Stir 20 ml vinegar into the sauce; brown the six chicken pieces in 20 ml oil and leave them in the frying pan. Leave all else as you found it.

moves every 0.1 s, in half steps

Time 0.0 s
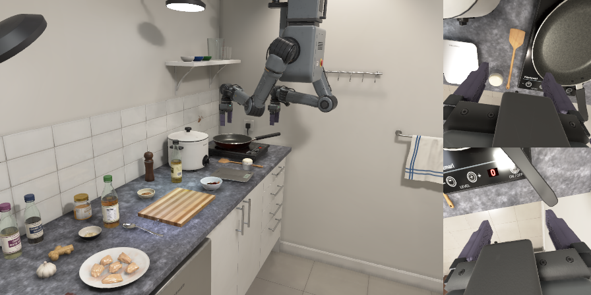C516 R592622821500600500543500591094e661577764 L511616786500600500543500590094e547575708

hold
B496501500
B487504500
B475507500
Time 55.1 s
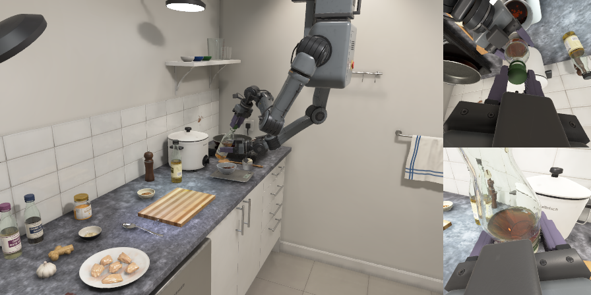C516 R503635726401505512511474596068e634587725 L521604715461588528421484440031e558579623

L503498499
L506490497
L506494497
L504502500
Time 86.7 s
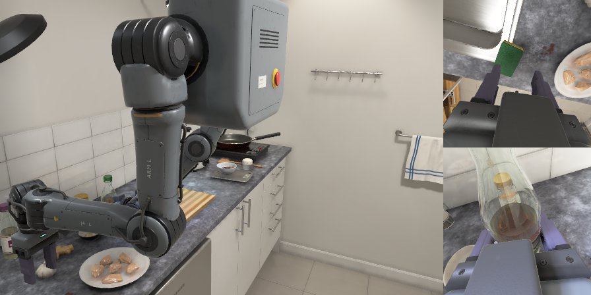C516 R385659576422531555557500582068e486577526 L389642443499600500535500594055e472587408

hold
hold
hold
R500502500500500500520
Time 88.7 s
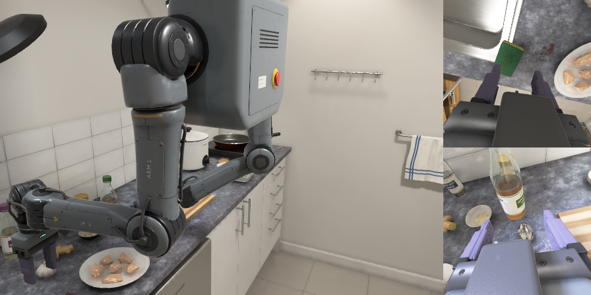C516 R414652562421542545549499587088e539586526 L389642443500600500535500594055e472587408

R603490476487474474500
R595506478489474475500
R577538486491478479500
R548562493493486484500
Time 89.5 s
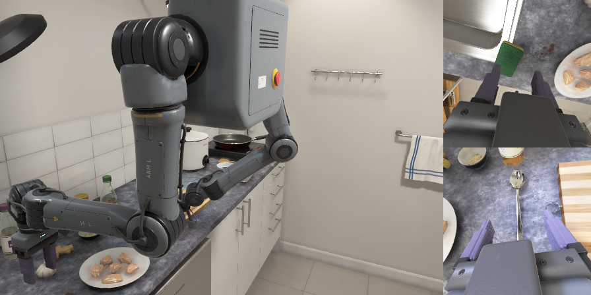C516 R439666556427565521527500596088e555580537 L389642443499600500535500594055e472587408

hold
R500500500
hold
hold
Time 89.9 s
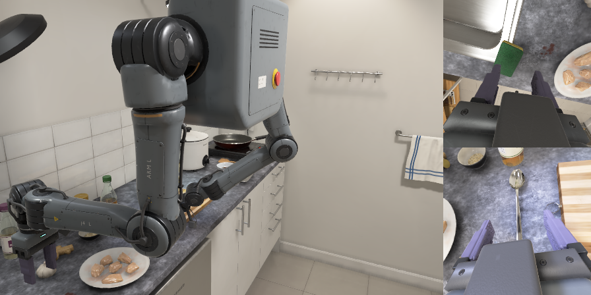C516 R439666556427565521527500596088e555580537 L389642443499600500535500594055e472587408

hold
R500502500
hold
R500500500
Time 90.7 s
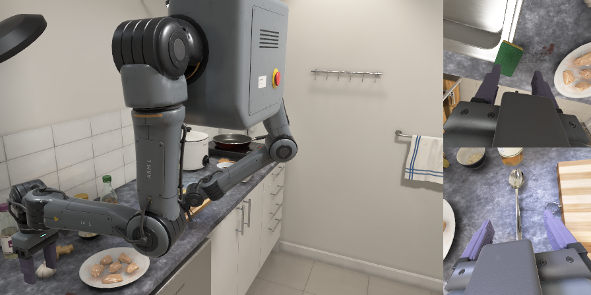C516 R439666556427565521527500596088e554580536 L389642443499600500535500594055e472587408

R488524500502508501500
R488526500500508500460
R489526503500508500473
R489524503500508500500
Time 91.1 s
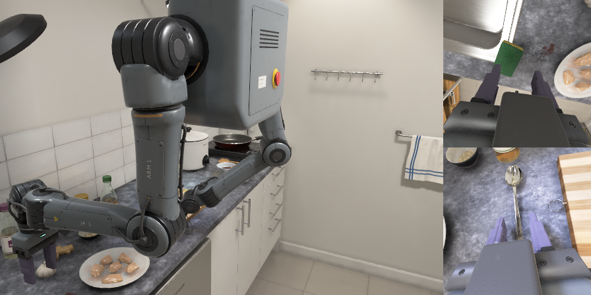C516 R437672557428564526533500594035e548583532 L389642443499600500535500594055e472587408

R493516501
R497506501500502500500
hold
hold
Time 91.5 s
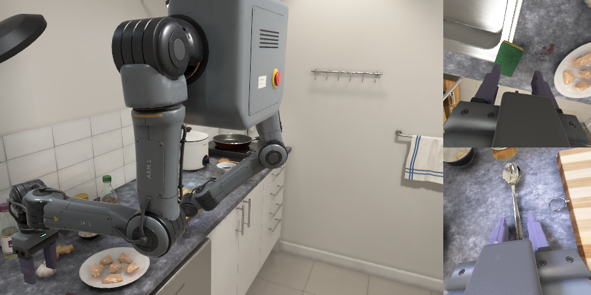C516 R436675557428564527536500593035e546584531 L389642443499600500535500594055e472587408

R500498500500500500465
hold
hold
hold
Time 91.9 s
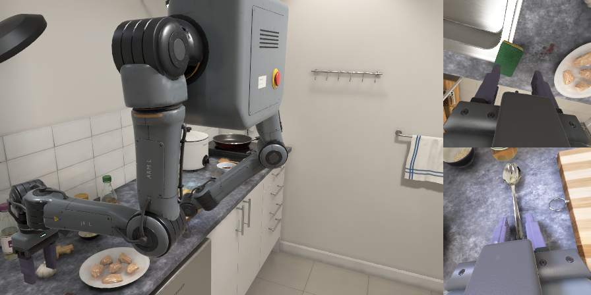C516 R436674557428564527536500593023e546584531 L389642443499600500535500594055e472587408

hold
hold
R500498500
R500478500e515494511
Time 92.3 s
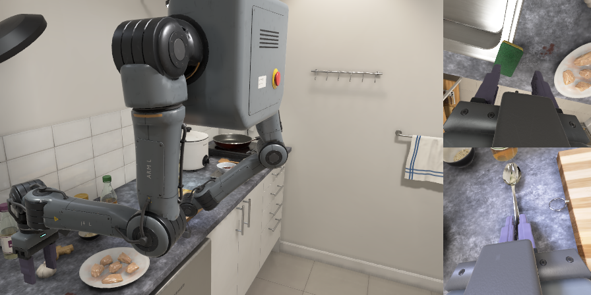C516 R436674557428564527536500593010e546584531 L389642443499600500535500594055e472587408

R502452501
R503430506501496498500
R500420516500490496500
R501424539502478492500
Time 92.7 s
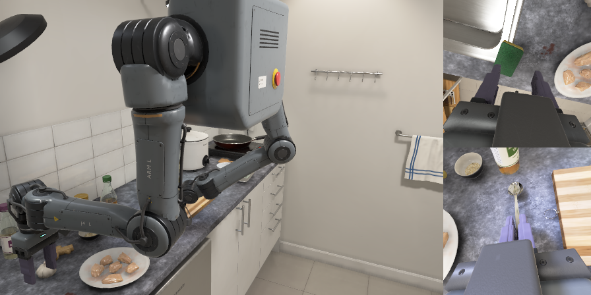C516 R436663558429565526534499594010e554580537 L389642443499600500535500594055e472587408

R501434563503464490500
R504442578502452488500
R506450586503448483500
R506454586503448483500
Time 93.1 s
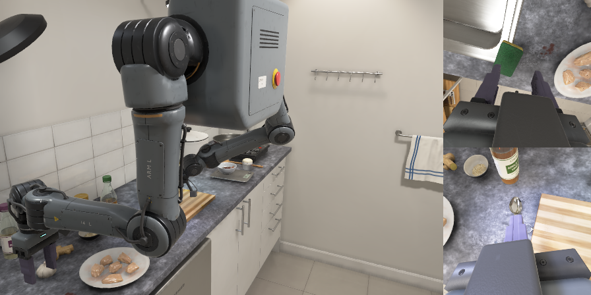C516 R437647574431572504500494600000e555569561 L389642443499600500535500594055e472587408

R504472553501468489500
R503492520
R503506495498498499500
hold
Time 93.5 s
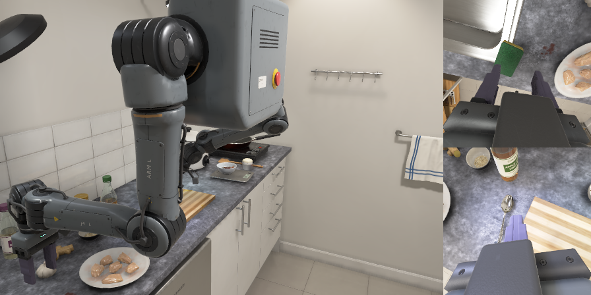C516 R438644580434575495486494599000e552564569 L389642443499600500535500594055e472587408

hold
R500500500
hold
R508504491499506502540
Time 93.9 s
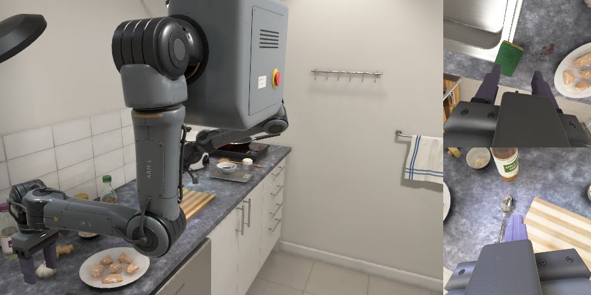C516 R438644581434575495486494599000e552563569 L389642443499600500535500594055e472587408

R520510472498516508540
R536518452495526513540
R550524436493536517540
R548538440496538516540
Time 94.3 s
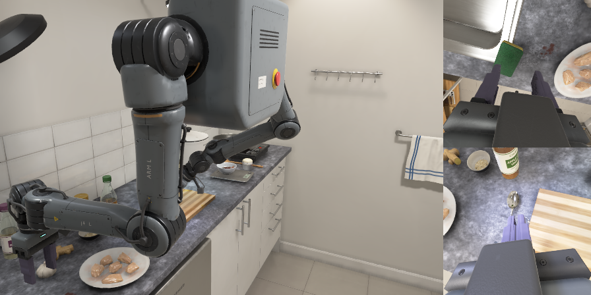C516 R443646573429570503501497600004e563567558 L389642443499600500535500594055e472587408

R535566455498530512538
R513578473499520511500
R497572489
R494552499
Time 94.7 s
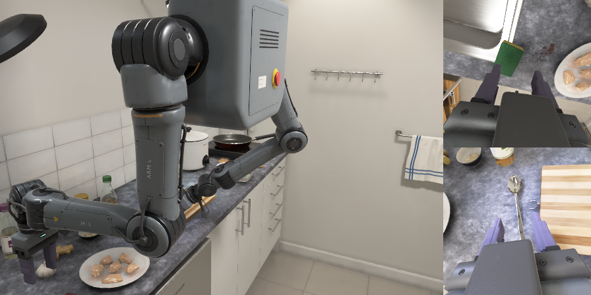C516 R449662564425564516521500598050e563574543 L389642443499600500535500594055e472587408

R496522502
R500506500
hold
hold
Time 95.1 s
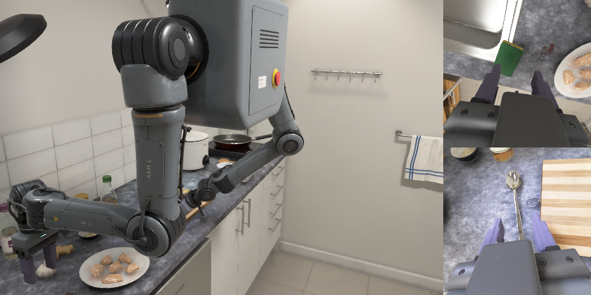C516 R449666565425564516520500598050e561575542 L389642443499600500535500594055e472587408

hold
R486512504500500500476
R472526505
R463532504498500499500
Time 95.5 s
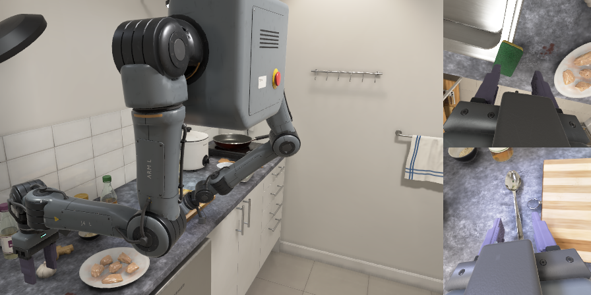C516 R446668565425564516520500598050e557577542 L389642443499600500535500594055e472587408

R467532506
R476530505
R486524504
R496514500
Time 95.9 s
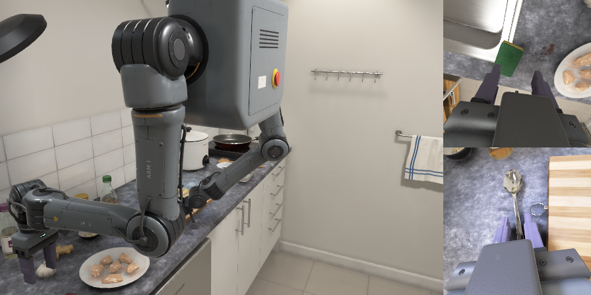C516 R440675566425564515520500598026e548581541 L389642443499600500535500594055e472587408

hold
R500500500
hold
R500500500500500500474
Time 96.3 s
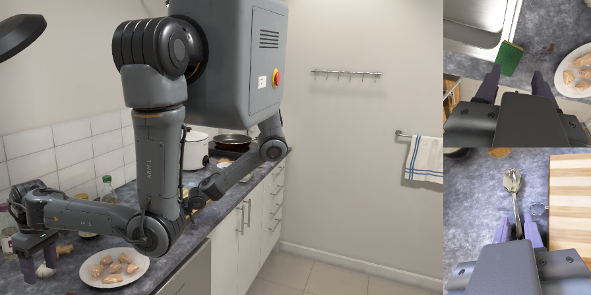C516 R440675566425565515520500598026e548581541 L389642443499600500535500594055e472587408

hold
hold
hold
hold
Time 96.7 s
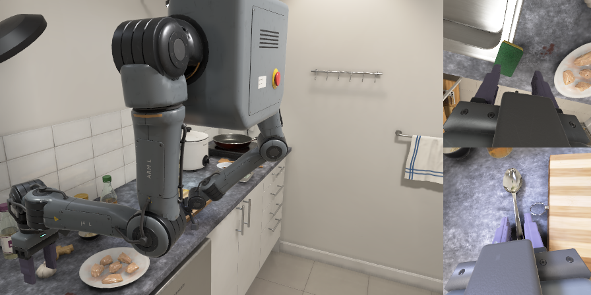C516 R440675566425565515520500598026e548581541 L389642443499600500535500594055e472587408

hold
hold
hold
R500496500
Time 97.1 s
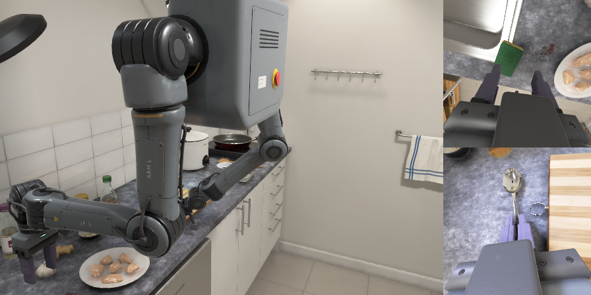C516 R440675566425565515520500598009e548581541 L389642443499600500535500594055e472587408

R500482500
R499466502
R499454502
R500448500
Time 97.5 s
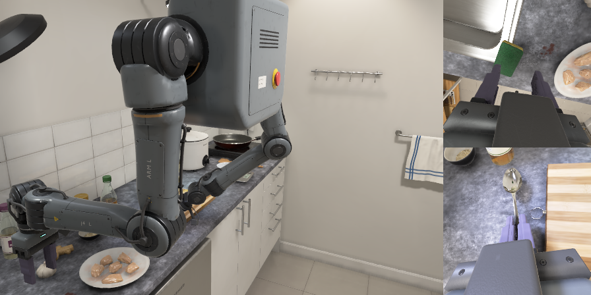C516 R440669566425565515520500598009e552579542 L389642443499600500535500594055e472587408

R500452500
R500460500
R498476499
R500492500
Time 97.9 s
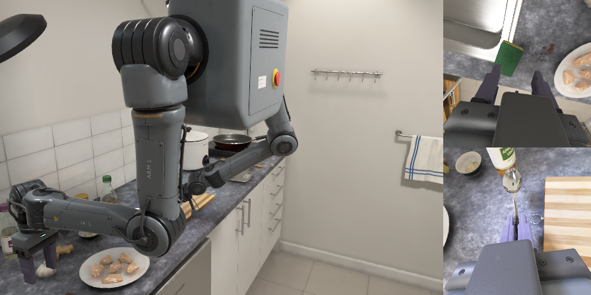C516 R440660566425565515520500598009e556577544 L389642443499600500535500594055e472587408

hold
hold
R495486520502488497500
R492472543503474490500
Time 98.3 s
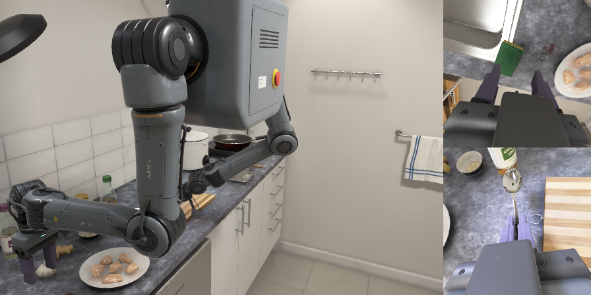C516 R440659567425565513517500599009e556576546 L389642443499600500535500594055e472587408

R487458564505462487500
R487454571504454484500
R489452576504450484500
R490450579505450482500
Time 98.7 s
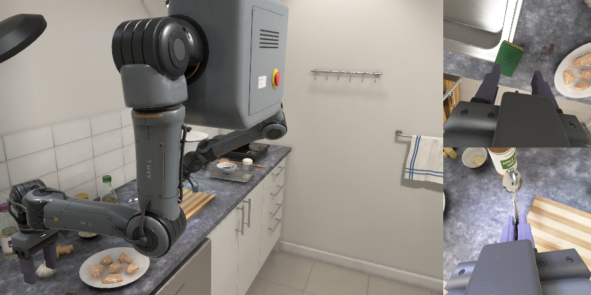C516 R437651580431572495489496599009e549566568 L389642443499600500535500594055e472587408

R491450577504450481500
R490448579504452481500
R491448580505454482500
R495452578505454482500e383450544
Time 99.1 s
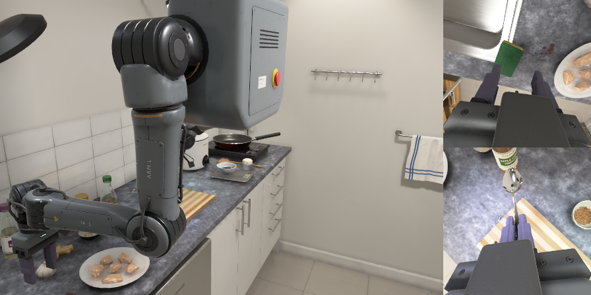C516 R435639600449582474449496586009e530554584 L389642443499600500535500594055e472587408

R495458566504458484500
R492464551502466488500
R497478530502480492500
R499490511
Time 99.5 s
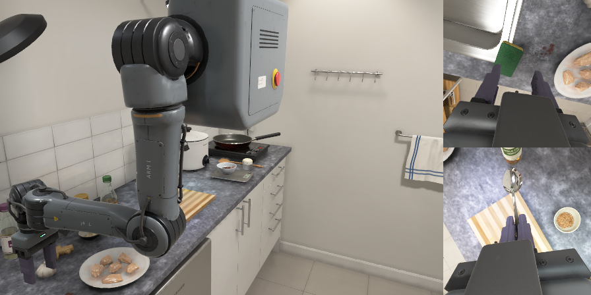C516 R434631611464586465430500571009e508544589 L388642443499600500535500594055e472587408

hold
hold
hold
hold
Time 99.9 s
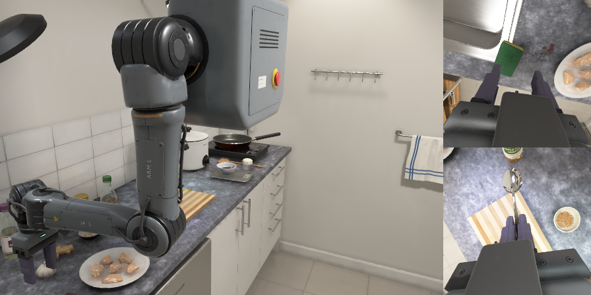C516 R434631611465587465430500571009e508544589 L389642443499600500535500594055e472587408

hold
R499500497
hold
hold
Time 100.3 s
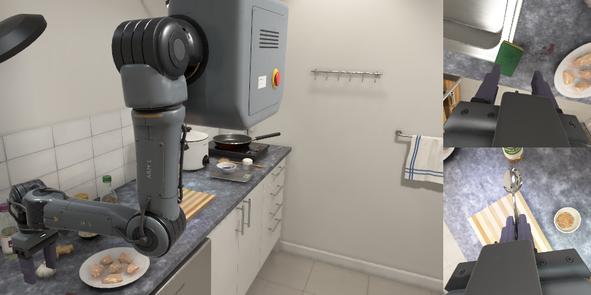C516 R434631611465587465430500571009e508544589 L389642443499600500535500594055e472587408

hold
B500499500
B499495500
B497488500
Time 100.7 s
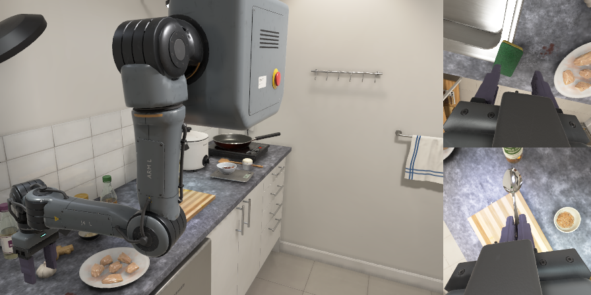C516 R434631611464587465430500571009e508544589 L389642443499600500535500594055e472587409

B496480500
B494474500
B493468500
B492462499
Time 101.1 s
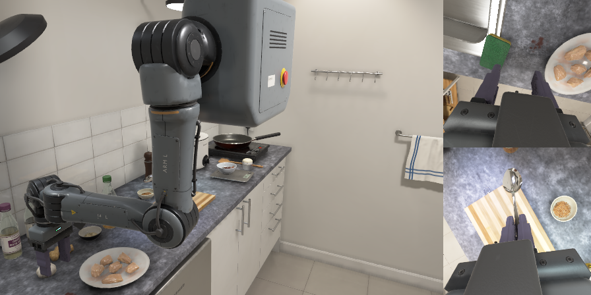C516 R441631620465587465430500571009e515544598 L396642452499600500535500594055e479587418

B491456499
B490451500
B488447500
B487443499
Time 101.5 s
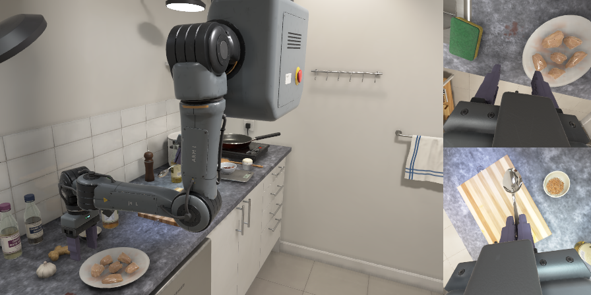C516 R454631638464587465430500571009e528544616 L409642470499600500535500594055e492587435

B487440499
B487436500
B486434500
B485432499
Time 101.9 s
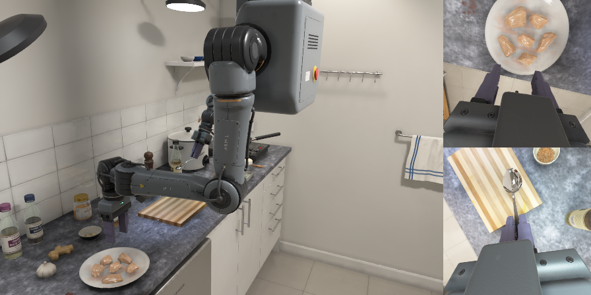C516 R472631661464587465430500571009e546544638 L426642493499600500535500594055e509587458

B485431499
B485431500
B485431500
B485432499
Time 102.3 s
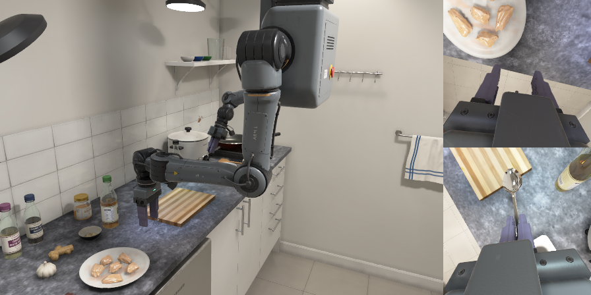C516 R492631686464587465430500571009e565544664 L446642518499600500535500594055e528587483

B486434499
R498500499 B487436499
B487439500
B487442500
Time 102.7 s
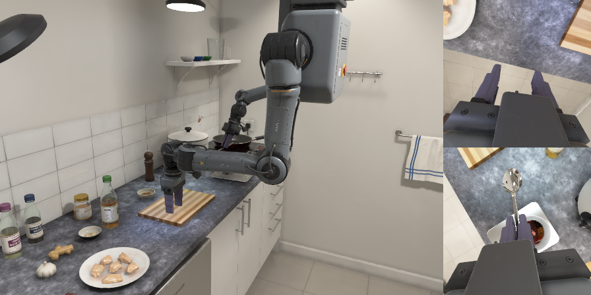C516 R510631710464587465430500572009e583544687 L463642542499600500535500594055e546587507

B488446500
B490451499
B491456499
B492462500
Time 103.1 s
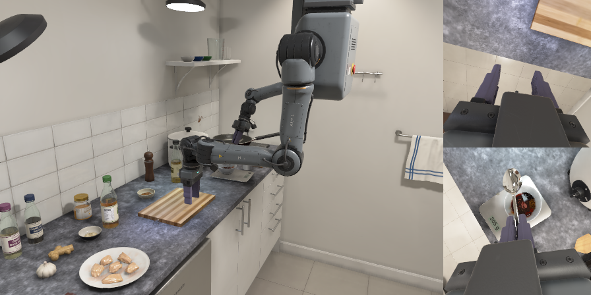C516 R524631728464587465430500572009e597544705 L477642561499600500535500594055e560587525

B493467500
B494474500
B496480500
B497487500
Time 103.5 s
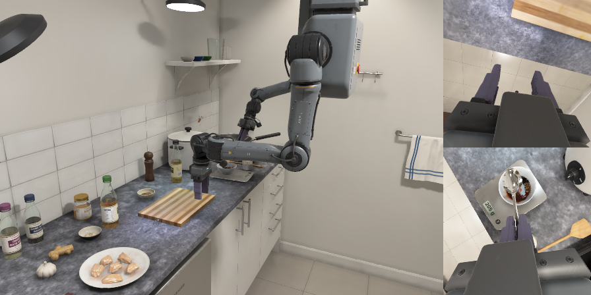C516 R531631737464587465430500572009e605544715 L484642570499600500535500594055e567587535

B498493500
hold
hold
hold
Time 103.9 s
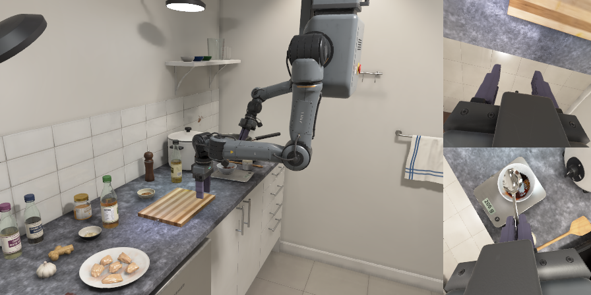C516 R532631739464587465430500572009e606544716 L486642571499600500535500594055e568587536

hold
R500502500501500498500
R493508496509500492500
R489516491519500483500
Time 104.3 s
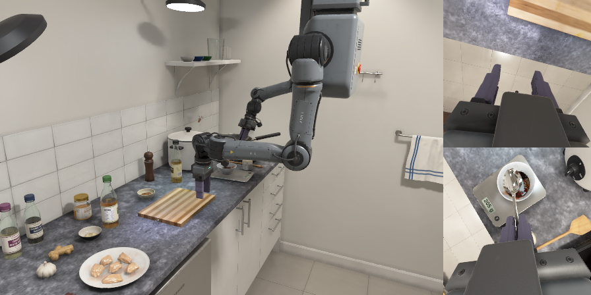C516 R532632739467589468430500572009e606545716 L486642572499600500535500594055e568587536

R485522489523500476500
R485524489524498474500
R482522487526498474500
R483526486526500474500
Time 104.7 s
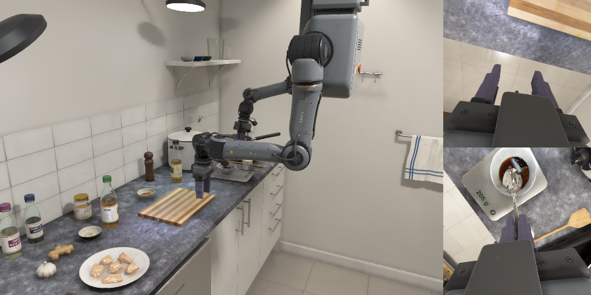C516 R529637736485598485430500571009e600546713 L486642572499600500535500594055e568587536

R482528483526500474500
R480530482526500474500
R480528482525500475500
R482524483521500480500
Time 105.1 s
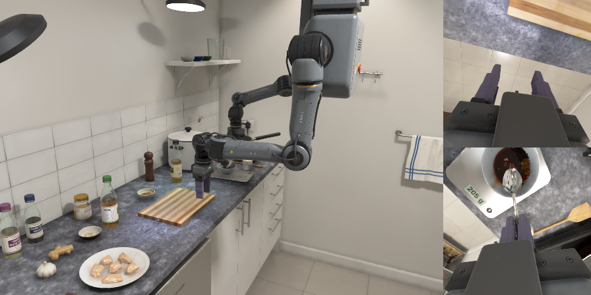C516 R524643732504600504430500571009e586547706 L486642572499600500535500594055e568587536

R486516488511500488500
R491510488
R503504486
R516502484
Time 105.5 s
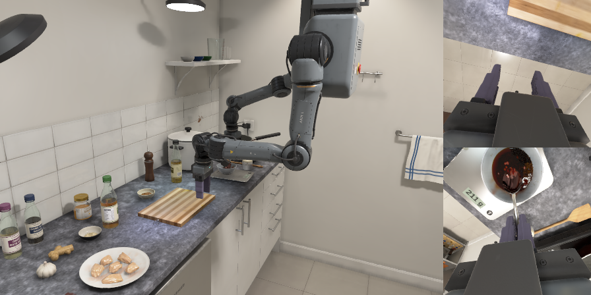C516 R523646729510599510430500571009e581548702 L486642572499600500535500594055e568587536

R531500499
R534500517
R513500535
R486502541
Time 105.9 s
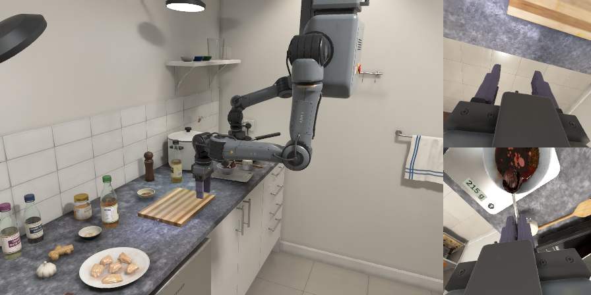C516 R528646732510599509430500571009e586548705 L486642572500600500535500594055e568587536

R462500527
R452498507
R459498479
R476500461
